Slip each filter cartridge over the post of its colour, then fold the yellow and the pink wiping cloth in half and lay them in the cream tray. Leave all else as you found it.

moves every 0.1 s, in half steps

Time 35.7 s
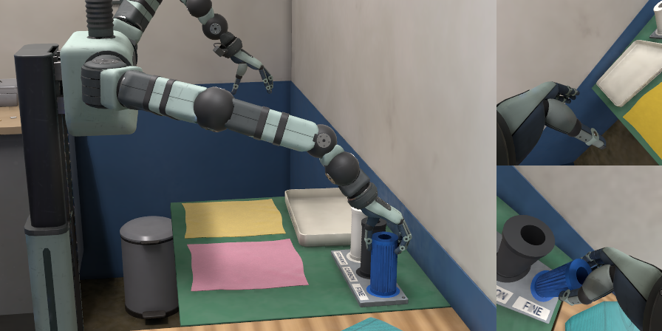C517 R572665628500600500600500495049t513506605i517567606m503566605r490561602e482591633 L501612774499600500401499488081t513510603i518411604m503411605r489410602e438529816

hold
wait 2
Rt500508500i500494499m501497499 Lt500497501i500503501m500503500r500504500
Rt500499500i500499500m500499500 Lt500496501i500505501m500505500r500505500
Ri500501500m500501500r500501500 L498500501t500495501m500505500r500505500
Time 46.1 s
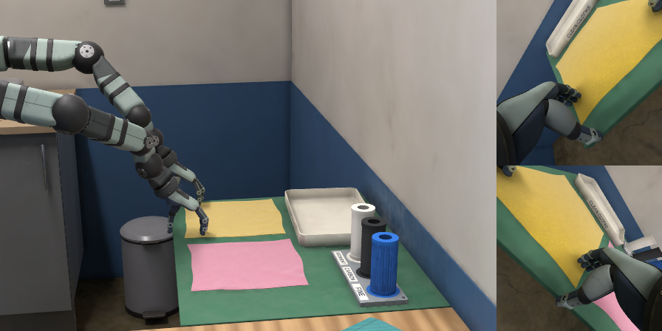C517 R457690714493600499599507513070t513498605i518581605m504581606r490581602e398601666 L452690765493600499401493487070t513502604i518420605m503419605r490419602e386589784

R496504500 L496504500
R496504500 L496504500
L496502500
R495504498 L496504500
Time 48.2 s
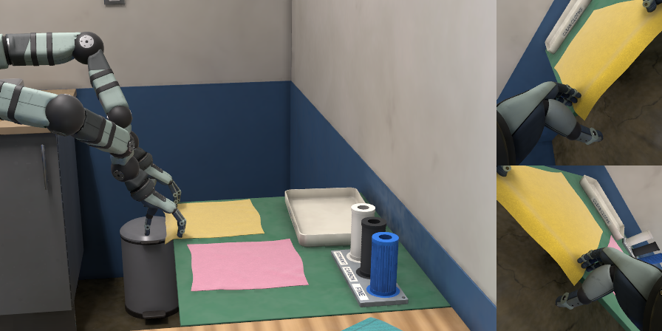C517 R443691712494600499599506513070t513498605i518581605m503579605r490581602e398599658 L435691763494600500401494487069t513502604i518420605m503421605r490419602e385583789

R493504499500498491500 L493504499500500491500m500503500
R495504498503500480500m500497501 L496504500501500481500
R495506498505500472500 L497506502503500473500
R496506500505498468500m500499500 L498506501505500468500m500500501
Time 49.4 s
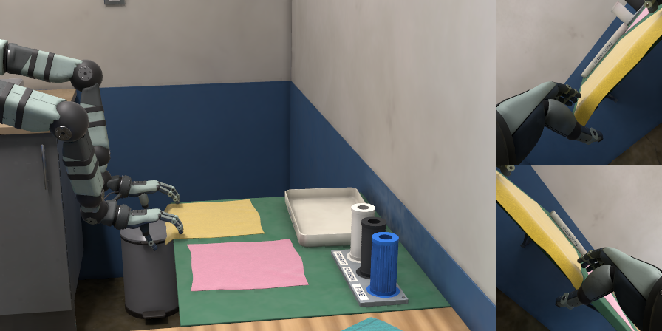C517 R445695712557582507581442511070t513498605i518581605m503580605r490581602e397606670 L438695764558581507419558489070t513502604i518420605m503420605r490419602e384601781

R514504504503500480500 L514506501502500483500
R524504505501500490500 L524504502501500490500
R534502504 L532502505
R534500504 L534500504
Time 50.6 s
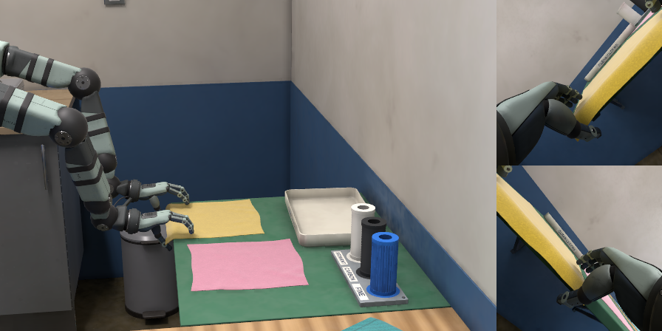C517 R453696713563577508577437511061t513502605i518575605m503576605r490577602e395610674 L446696765563577508423563490060t513497605i518425606m503423605r490423602e383606778

R493494499t500504500i500493501m500495501r500495500 L493494499t500497500i500503500m500505500r500505500
R493496499t500504500i500494500m500495500r500495500 L493496499t500496500i500504500m500505500r500505500
R495496498t500504500m500495500r500495500 L493496499t500495500m500505500r500505500
R495496498t500504500i500496500m500495500r500495500e499504494 L495496498i500504500m500505500r500505500
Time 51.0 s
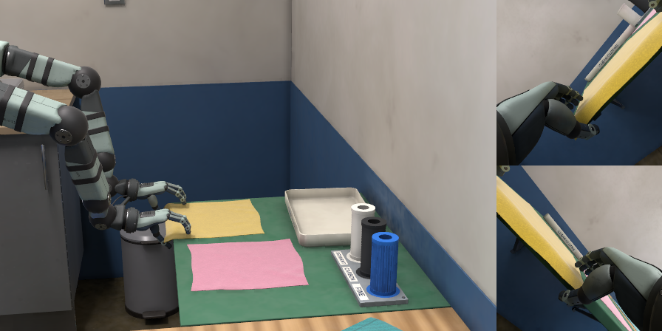C517 R452695713563577508577437511050t513506605i518568605m503570605r490571602e396609674 L445695765563577508423563490050t513492605i518429606m503429605r490429602e384606778

R493496499t500504500i500495500m500495500r500495500 L495494498t500496500i500504500m500505500r500505500
R492496498t500504500i500495500m500495500r500495500 L493494499t500496500i500505500m500505500r500505500
R493494499t500504500i500495500m500494500r500495500 L493496499t500496500i500505500m500505500r500505500
R493494499t500504500i500495500m500494500r500495500 L493496499t500496500i500505500m500505500r500505500
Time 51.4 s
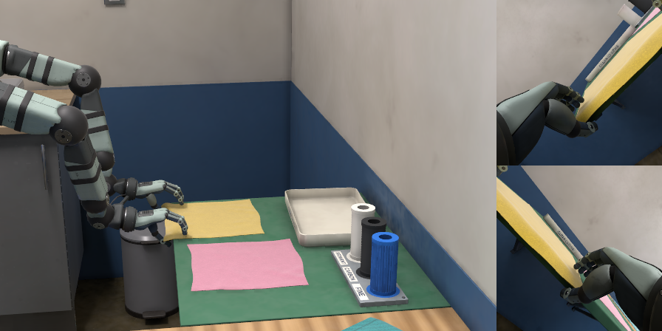C517 R451694713563578508577437511040t513511605i518562605m503563606r490565602e396609673 L444694764563577508423563490040t513488605i517435606m503435606r490435602e384605778

R493496499t500505500i500495500m500494500r500495500 L493496499t500496500i500505500m500505500r500505500
R493496499i500495500m500494500r500495500 L495494498t500496500i500506500m500506500r500505500
R494494501t500505500i500495500m500494500r500495500 L495496498t500496500i500506500m500506500r500505500
R496494500t500505500i500495500m500494500r500495500 L493496499t500496500i500506500m500506500r500505500
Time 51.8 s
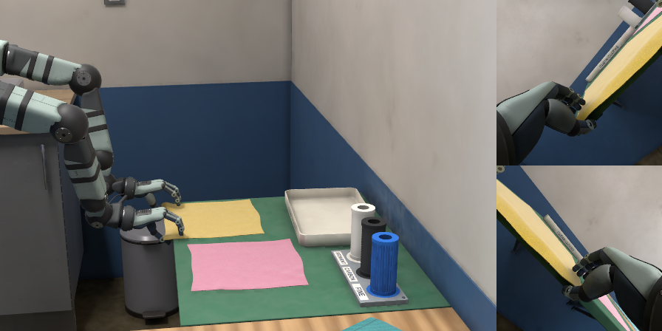C517 R450694713563577508577437511028t513516605i518556605m503556606r490559602e396608673 L443694764563577508423563490029t513484605i517442606m503442606r490441602e384604779

R495494498t500505500i500495500m500494500r500495500 L493494499t500495500i500506500m500506500r500505500
R492496498t500505500i500495500m500494500r500495500 L495494498t500495500i500506500m500506500r500505500
R493496499t500505500i500495500m500494500r500495500 L493496499t500495500i500506500m500506500r500505500
R493496499t500506500i500495500m500494500r500495500 L493496499t500495500i500506500m500506500r500505500
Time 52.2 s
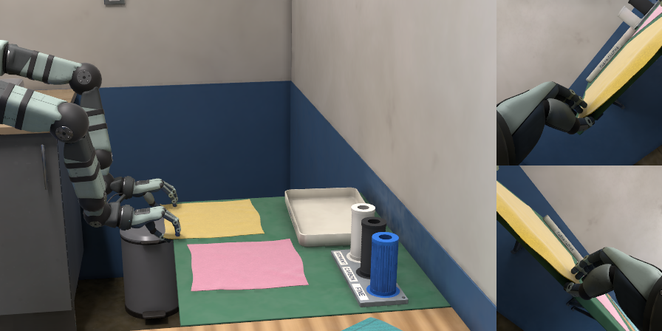C517 R449693713563577508577437511016t513521605i518550606m503549606r490553602e396607673 L441693764563577508423563490017t513478605i517449606m503449606r490447602e384603779

R495494498t500506500i500494500m500494500r500495500 L494494501t500495500i500506500m500506500r500505500
R493496499t500506500i500494500m500494500r500495500 L494494501t500495500i500507500m500506500r500505500
R493496499t500506500i500494500m500494500r500495500 L493496499t500495500i500507500m500506500r500505500
R493496499t500506500i500494499m500493499r500495500 L493496499t499495500i500507499m500506500r500505500
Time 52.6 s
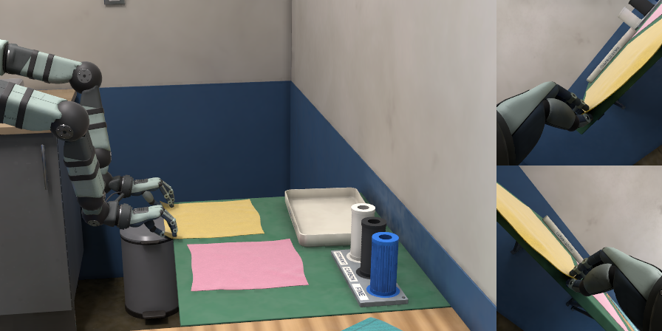C517 R448692712563577508577437511003t513528605i518544606m503543607r490547602e397606673 L441692764563577508423563490004t513472605i518456606m503456606r490453602e384602780

R495496498t500506500i500494499r500495500 L495496498t499494500i500507498m500507499r500505500
R495496498t500506499r500495500 L495496498t500494500r500505500
Rt500507499r500495500 Lt500493500r500505500
Rt500506498i499498499r500495500 Lt500492500r500505500
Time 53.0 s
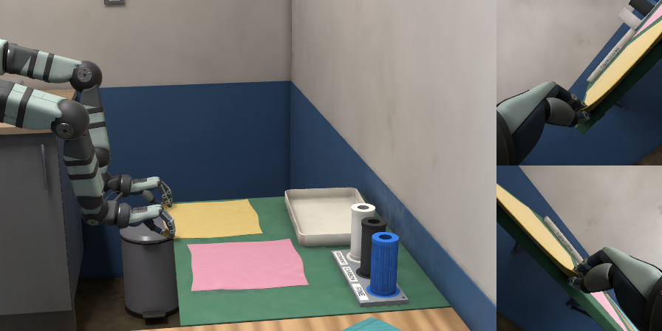C517 R447692712563577508577437511000t513530605i518542606m503541607r490541603e397606673 L440692764563577508423563490000t512470606i518458605m503459606r490459603e384602780

Rt500512496i499494498m501495497 Lt500493498
Rt501518493i498490496m501493496 Lt501486495i499508497m501506497
R500492500501500502500t502520492i499488495m501492496 L500492500499500503500t502480492i498512495m501507496
R502482499500500504500 L501482502500500504500t502478491i498513494m501508496
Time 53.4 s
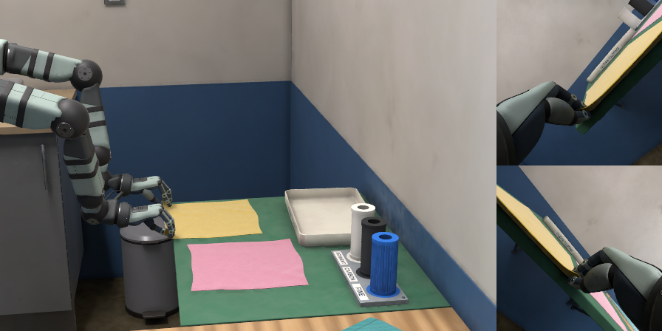C517 R447691712562578508577438510000t513532605i519541605m504540606r490538602e397605673 L440691764562578508422562490000t512468606i516458605m504460606r490462602e384601780

R504470500498500508500 L505470502499500507500
R507462501497500511500 L507460501499500510500
R510450501498500513500i495492496 L510450501499500514500
R510448501499500514500 L510448501497500515500
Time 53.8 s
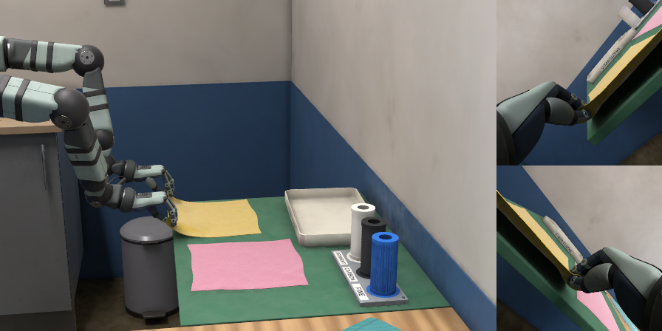C517 R449682713555583507582445511000t512533604i519541605m504540606r490538602e399598666 L442682764555583507417555489000t513467605i519459605m505460606r490462602e385592784

R504464500499500510500i496491496 L505464502
R500486500t503518493 L500486500499500503500
L498498501
hold
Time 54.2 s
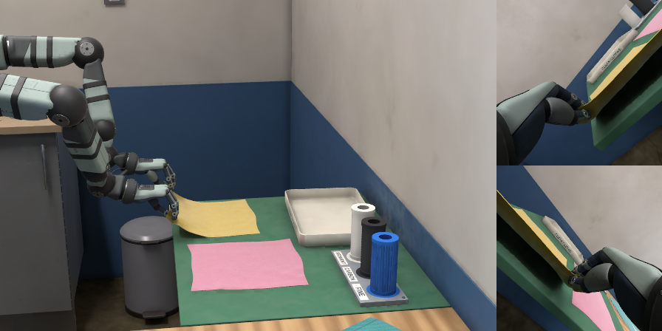C517 R450679713552585507584447512000t512533604i518541605m504540606r490538602e399595661 L443679764552585506416553489000t513467605i519459605m505460606r490462602e385587787

hold
hold
R496498497
hold
L498498501
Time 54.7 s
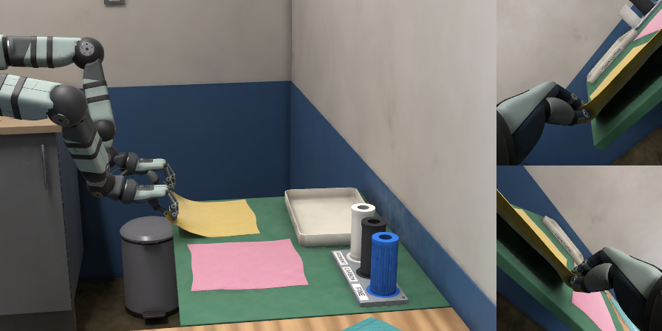C517 R449679713552585507584447512000t512533605i518541605m504540606r490538602e399595661 L443679764552585506416553489000t513467605i519459605m505460606r490462602e385587787

hold
hold
R495468498499500503500 L496468500499500503500
R492434498499500507500 L493434499499500507500
R490408499499500510500 L491406500500500509500
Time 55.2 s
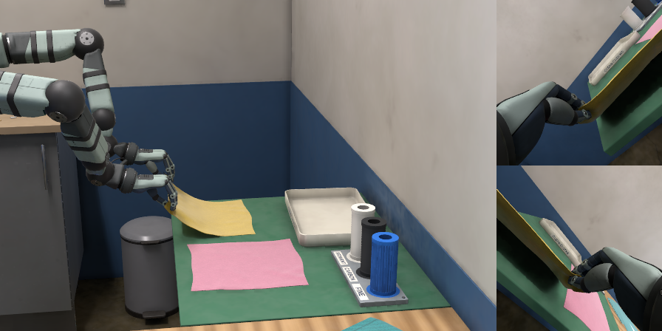C517 R449670713549587506586450512000t512533604i518541605m504540606r490538602e399591656 L442670764549587506414550489000t513467605i519459605m505460606r490462602e384581791

R487398501499500510500 L488396500499500510500
R487396501499500510500 L490396499499500510500
R488402500499500510500 L491402500499500510500
R493406499499500510500 L493406499499500510500
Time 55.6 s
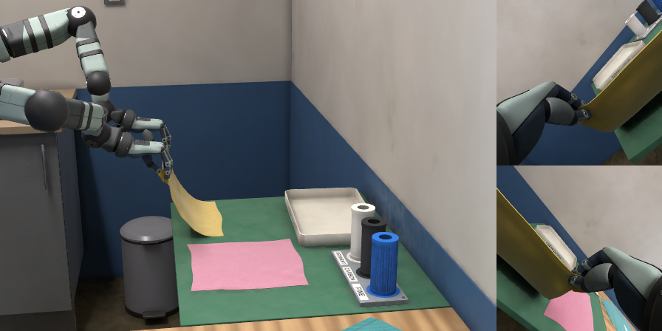C517 R446649713543590506589457512000t512533604i518542605m504540606r490538602e394592640 L440649764543590505411543488000t513467605i519459605m505460606r490462602e379567802

R495404498499500510500e502512508 L493406499499500510500
R492406498497500511500e515462531 L490408499499500510500
R488400500496500509500e518414536 L488402500499500510500e467444514
R488404500496502509500e510398529 L489406501499500510500
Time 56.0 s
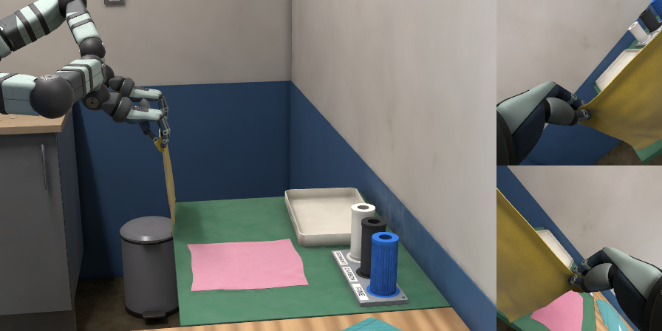C517 R445628713536593505592464513000t512534604i518542605m504540606r490538602e396585644 L438628764536593504408536488000t513467605i519459605m505460606r490462602e371553806

R490422499498502508500e499414514 L490426499499500507500
R492446498e494438506 L495448498500500504500
R496478497 L496476497
R499494498498500501500
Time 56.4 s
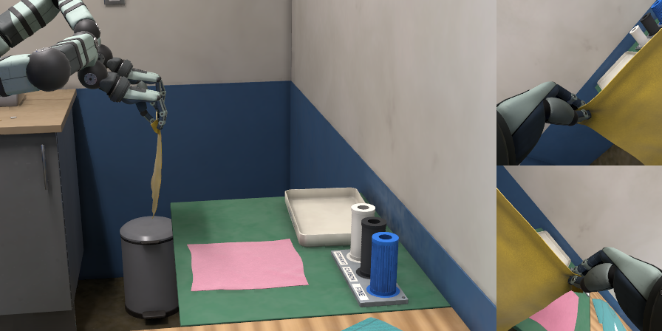C517 R444619712533594504593466513000t512534604i518542605m504540606r490538602e396572646 L437619764533594504407534488000t513467605i519459605m505460606r490462602e367547807

L500500500
hold
hold
hold
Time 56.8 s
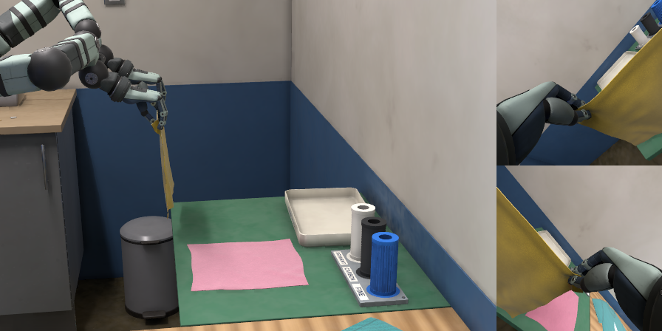C517 R444619712533594504593467513000t512534604i518542605m504540606r490538602e396571646 L438619764533594504407534488000t513467605i519459605m505460606r490462602e367547807

B504499500
B511498500
B518497500
B524496500
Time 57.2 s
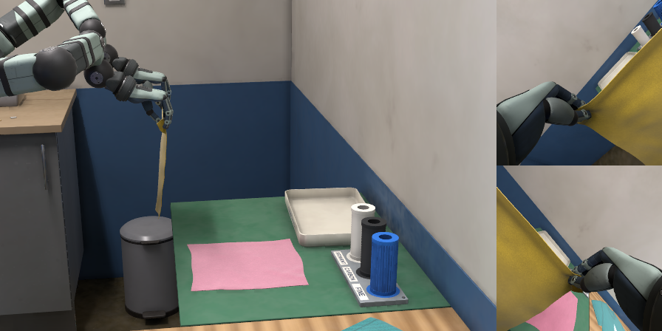C517 R449619712533594504593467513000t512534604i518542605m504540606r490538602e400572646 L443619763534594504407534488000t513467605i519459605m505460606r490462602e371547807

B530494500
B536493500
B540492500
B544492500
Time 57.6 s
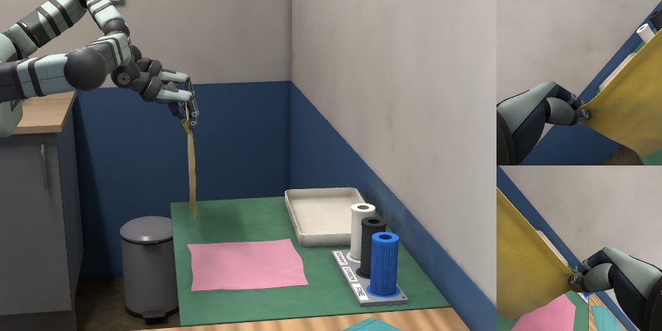C517 R465619711533594504593467513000t512534604i518542605m504540606r490538602e415572645 L459619762533594504407534488000t513467605i519459605m505460606r490462602e386547806

B547491500
B551491500
B552490500
B553490500
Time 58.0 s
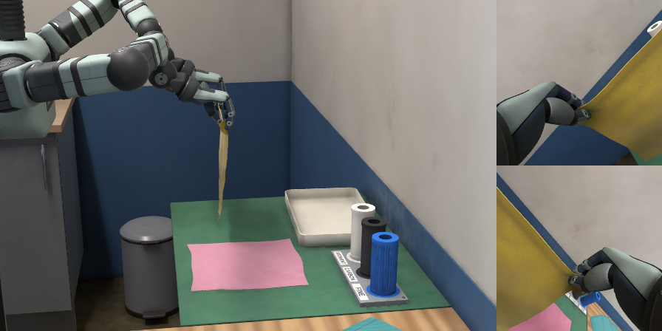C517 R488619710533594504593467513000t512534604i518542605m504540606r490538602e437572644 L482619761533594504407534488000t513467605i519459605m505460606r490462602e408547804

B553490500
B552491500
L496496500500500500500 B551491500
B548491499
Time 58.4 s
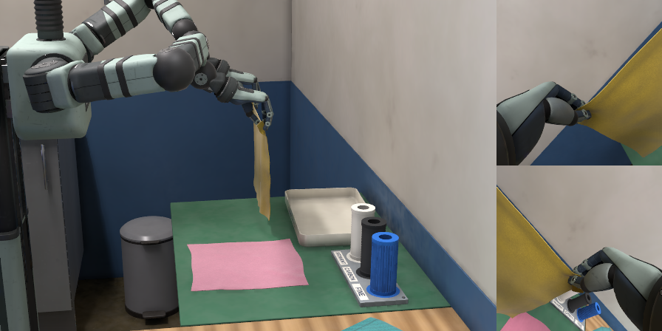C517 R511619708533594504593467513000t512534604i518542605m504540606r490538602e460571643 L505619760533594504406533488000t513467605i519459605m505460606r490462602e431547803

B546491499
B540492500
L495498498 B536493500
B531494500
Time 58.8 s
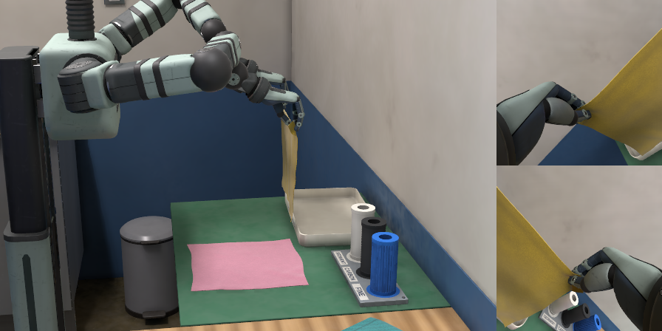C517 R529620707533594504594467513000t512534604i518542605m504540606r490538602e479571641 L523619758533594504406533488000t513467605i519459605m505460606r490462602e450547802

B525496500
B519497500
B512498500
hold
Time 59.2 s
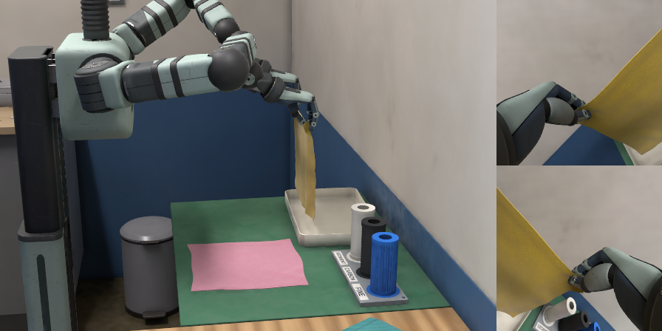C517 R536620707533594504594467513000t512534604i518542605m504540606r490538602e487571641 L530620758533594504406533488000t513467605i519459605m505460606r490462602e459547801

hold
hold
hold
hold
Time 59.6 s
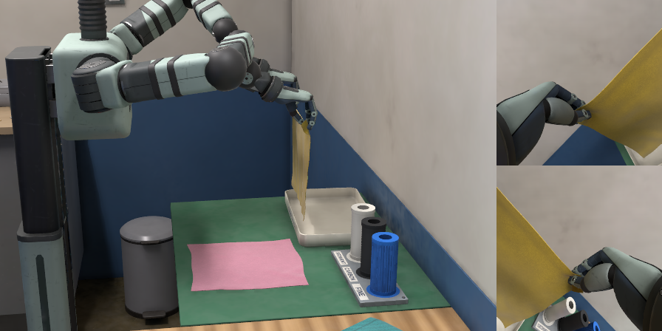C517 R535619707533594504593467513000t512534604i518542605m504540606r490538602e488571641 L529619758533594504407534488000t513467605i519459605m505460606r490462602e459547801

hold
hold
hold
hold
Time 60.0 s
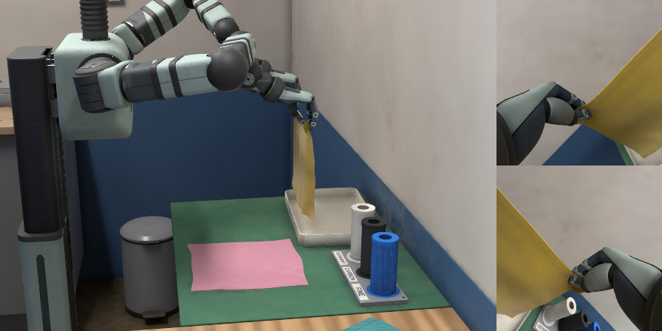C517 R536619707533594504594467513000t512534604i518542605m504540606r490538602e488572641 L530619758533594504406533488000t513467605i519459605m505460606r490462602e459547801

hold
hold
hold
hold
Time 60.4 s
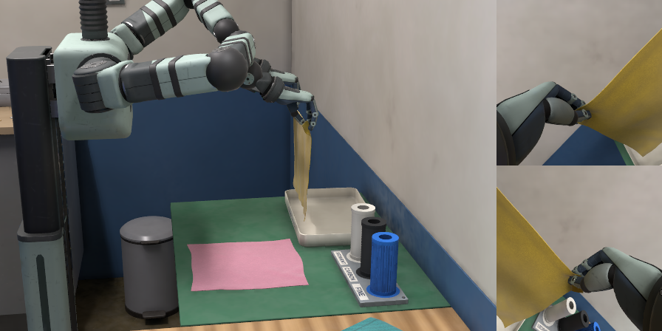C517 R536619707533594504593467513000t512534604i518542605m504540606r490538602e488572641 L530619758533594504406533488000t513467605i519459605m505460606r490462602e459547801

hold
hold
R509520504e501502502 L509520504
R525540507e501502502 L525540507
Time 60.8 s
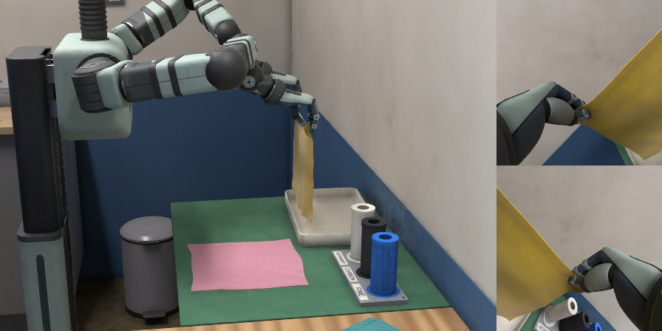C517 R537622707533594504593467513000t512534604i518542605m504540606r490538602e488571641 L531622759533594504406533488000t513467605i519459605m505460606r490462602e460548802

R537548509502500499500e503504505 L534550508502498499500
R542546509 L537546509
R545542507 L543542508
R548538507 L548538507499500498500
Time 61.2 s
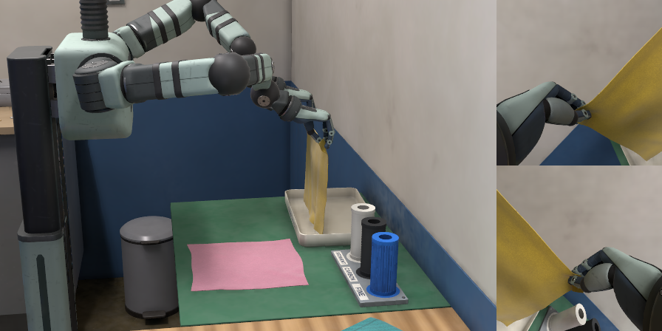C517 R548633709533594504593467512000t512534604i518542605m504540606r490538602e489574642 L541633760533594505407534487000t513467605i519459605m505460606r490462602e465555800

R553536509 L552536507
R556538510 L556536510
R558540509 L558538509
R558542509 L558542509
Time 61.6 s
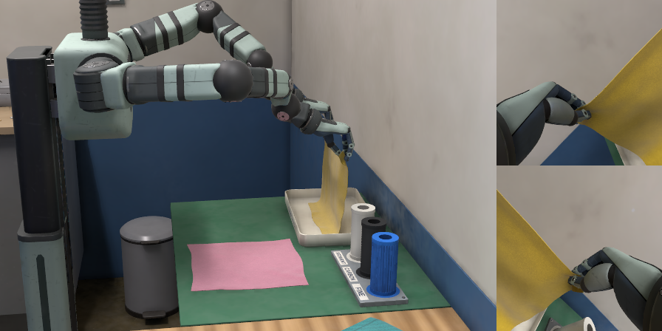C517 R560641711533594505593467512000t512534604i518542605m504540606r490538602e490579647 L554641762534594505407534487000t513467605i519459605m505460606r490462602e470563796

R557546507 L557546507
R554550506 L553550509
R552554507 L551552508
R550558506 L548556507
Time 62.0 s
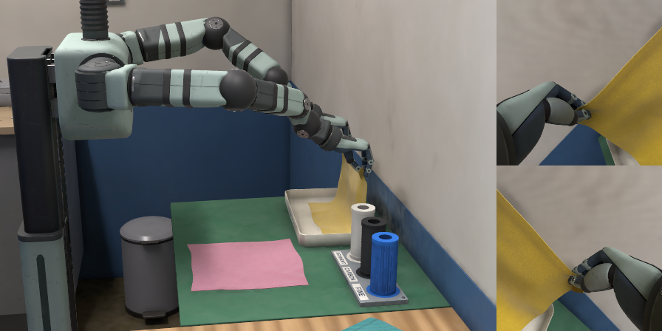C517 R573653713533594505593467512000t512534604i518542605m504540606r490538602e492586655 L566653764534594505407534487000t513467605i519459605m505460606r490462602e475574790

R544562505e500558557 L543562508
R533564506e495560556 L533564506500500500500
R505562502499500503500e493552536 L507560501499500503500
R477552497498500505500 L477552497498500505500
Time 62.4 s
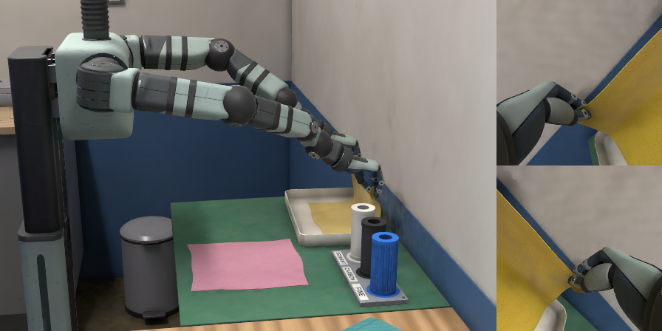C517 R578667714531595504594468512000t512534604i518542605m504540606r490538602e491596665 L571667765532595504406532487000t513467605i519459605m505460606r490462602e477588783

R452542493499500510500 L450542494499500510500
R438534491500500512500 L438534491500500512500
R437534490499500510500 L438534491498500513500e494506522
R445538492499500510500 L446538494497500511500e495514516
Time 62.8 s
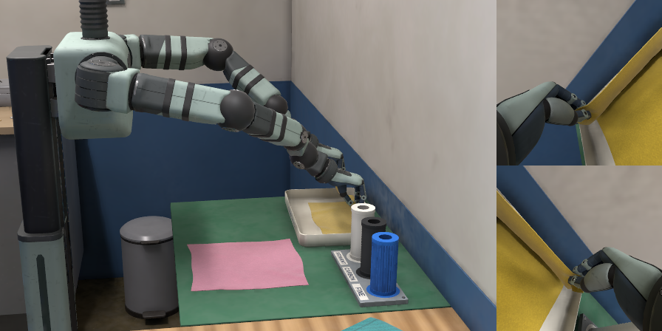C517 R565675712524597503596475513000t512534604i518542605m504540606r490538602e491598659 L559675763524597503404524487000t513467605i519458605m505460606r490462602e476588786

R455540493499500510500 L454540496499498510500e497514506
R462538494499500510500 L463538496500500509500
R477520497 L477520497500500504500
hold
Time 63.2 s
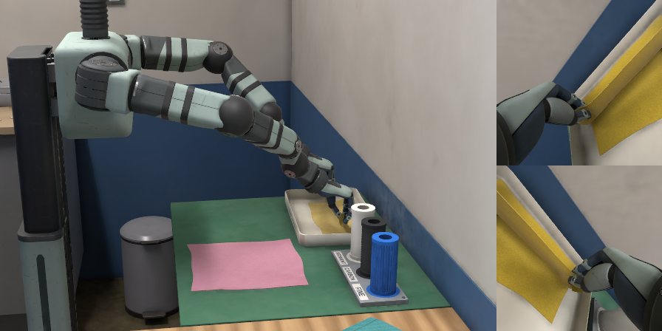C517 R559682711519598503597481513000t512534604i518542605m504540606r490538602e490600657 L552682762519598503403519487000t513467605i519458605m505460606r490462602e476590788

hold
hold
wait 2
R487510498498500501500 L488510500498500501500
R476520498499500503500 L478522498499500503500
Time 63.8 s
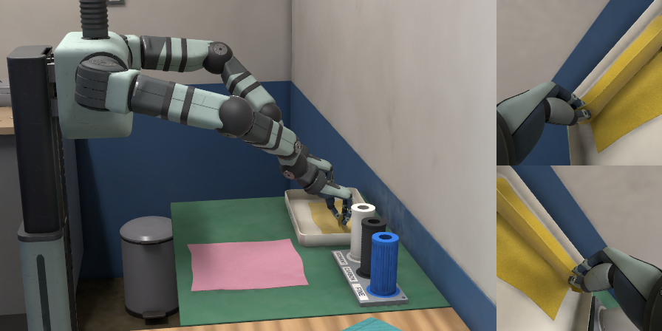C517 R557683711518598502597481513000t512534604i518542605m504540606r490538602e490601657 L551683762518598502403518487000t513467605i519458605m505460606r490462602e476591788

R470524496 L476526498
R476520495501500502500 L479520496
R485512497 L486510496500500500500
L493502499
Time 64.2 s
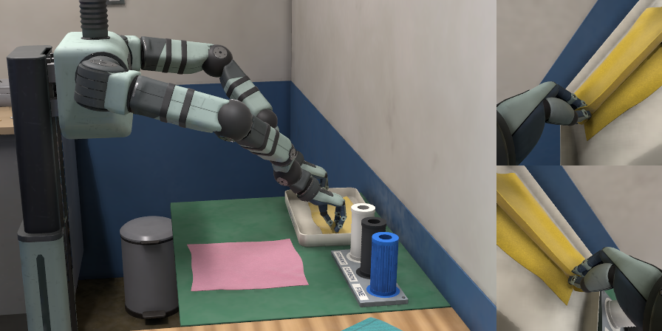C517 R554687711517598503598483513000t512534604i518542605m504540606r490538602e490603656 L548687761518598502403518487000t513467605i519458605m505460606r490462602e475593788

hold
hold
Rt502517493m500493496r500501500 Lt501480492
Rt501505498i500501500m499504500r498509502 Lt500493497i499501499m498496500r498491502
R496498497t500482502i500522503m498525502r498524503 Lt499517501i500478503m498474502r498475503
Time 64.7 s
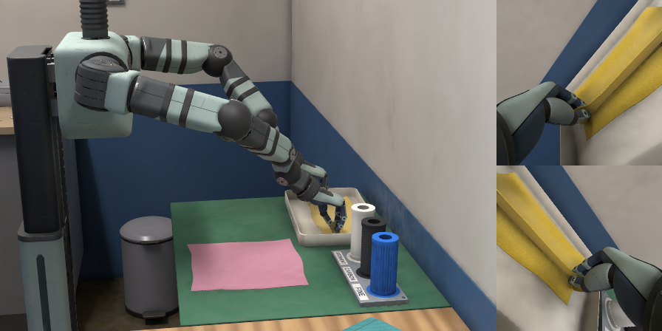C517 R553687711517598503598483513000t513534604i518544606m504543607r489543604e490603656 L548687761518598502402518487000t513467605i518457606m504458606r489457604e475593788

Rt500466500i500535500m499534500r499538500 Lt499533500i501467501m499465500r498463501
Rt500465500i499530499m500534498r500532498 Lt500535499i500466499m500466498r500471499
R498498501i500521497r502520497 Lt500523498i499478497r502484498
Rr501509498 Lr502490497
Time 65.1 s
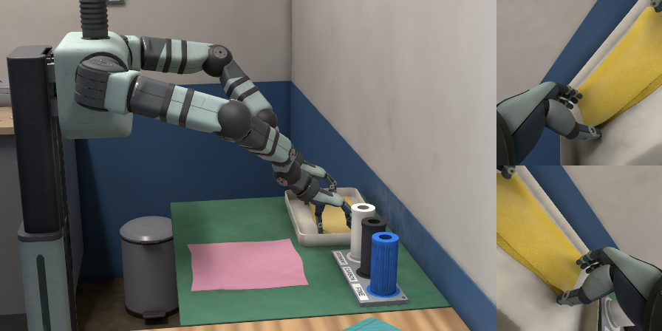C517 R553687710517598503598483513067t513500605i518578606m503579606r489578603e490602656 L548687761518598502402518487066t512500605i518421606m503421605r489424604e475593788

Rt500497499r501504499
Ri500501500 Lm500499500
R495496498498500501500 L495498498
R493494499 L493494499499500503500
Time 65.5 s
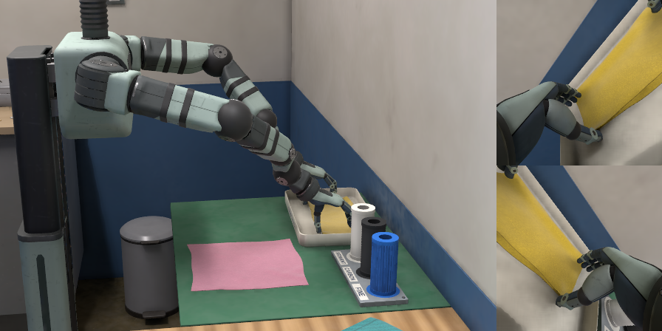C517 R553687710517599502598483513070t513498604i518581605m503580605r489581602e490602656 L547687761517598502402517487070t512502604i518419605m503420605r489419602e475593788

R493486499499500503500 L491486500
R490478499500500504500e501494490 L490478499500500504500
R490474499500500504500 L492474498498500505500
R492470498498500505500 L492468498498500505500
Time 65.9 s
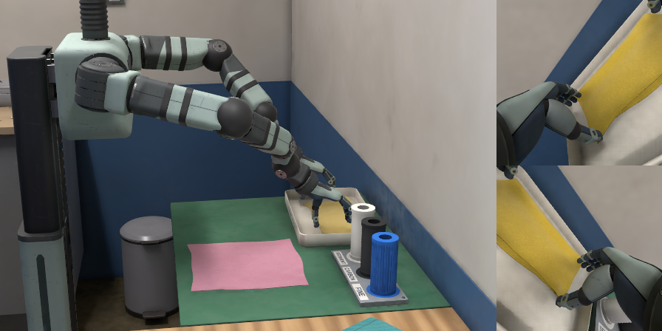C517 R552683710514599502598486513070t513498604i518580605m503580605r489581602e490601654 L546683761514599502402514487070t512502604i518419605m503420605r489419602e475589790

R495458498498500508500 L493456499499500507500
R496446497499500510500 L495446498499500510500
R499438494499500514500 L498440497497500515500
R504434491497500520500 L501436497497500520500
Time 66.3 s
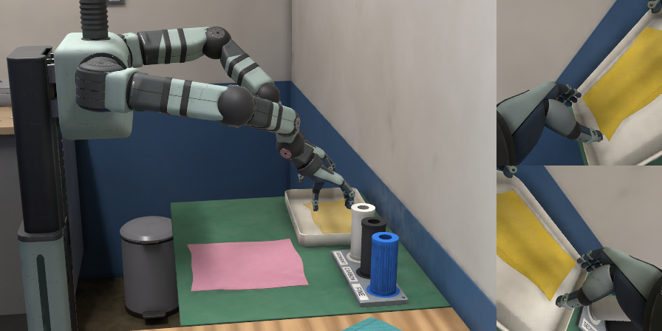C517 R551671709505600501599495513070t513498604i518580605m503580605r489581602e491594652 L545671761504600500401504486070t512502604i518419605m503420605r489419602e475581791

R508436489497500523500 L504436495498500522500
R508444491497500520500 L504444495497502520500
R503466494 L503466496498502513500
R499486498499500503500 L500488500500500504500
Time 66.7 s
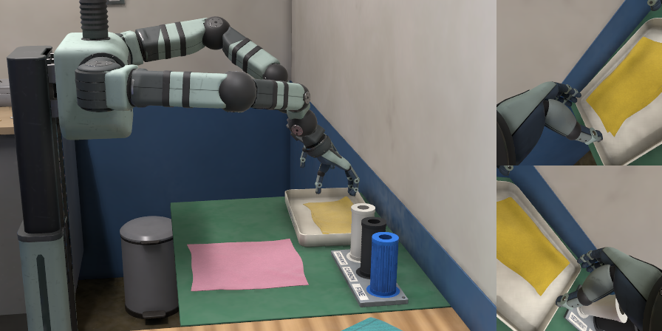C517 R552662707493600499599507513070t513498604i518580605m503581605r489581602e492586654 L546662760493600499401492487070t512502604i518419605m503420605r489419602e475574789

R497498499 L497498499
hold
hold
B496497500
B489493500
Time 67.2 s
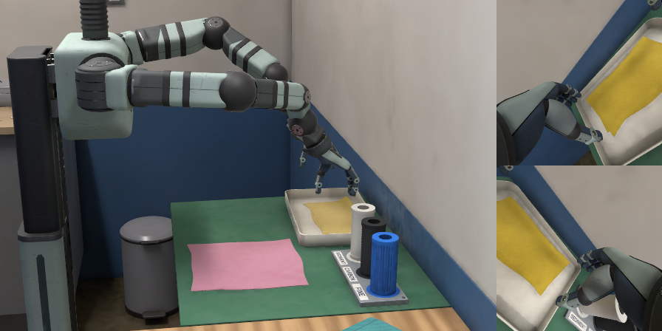C517 R552662707493600499599507513070t513498604i518580605m503581605r489581602e491586654 L546662760493600499401493487070t512502604i518419605m503420605r489419602e474574788

B481488500
B473483500
B466477500
B460473500
